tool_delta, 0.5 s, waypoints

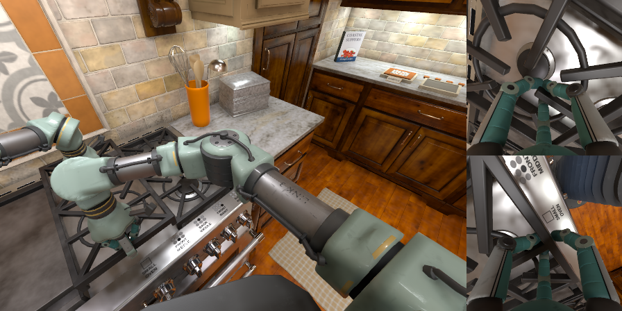R -266 514 220, 9 99 -11, -29 -8 -96, 10, tips 0 -12 145, 17 11 146, -6 3 146. L -491 519 462, -18 97 17, 96 14 25, 0, tips 0 3 144, 8 -5 144, -5 -5 145. Base. Head -14 41. Camera 593, 0 67 75, 100 -1 0

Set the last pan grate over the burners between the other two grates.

R492499495498495498504t501514493i468479474m531496478 L503497502504500501522t500480486i477514481m527517476 B500500500
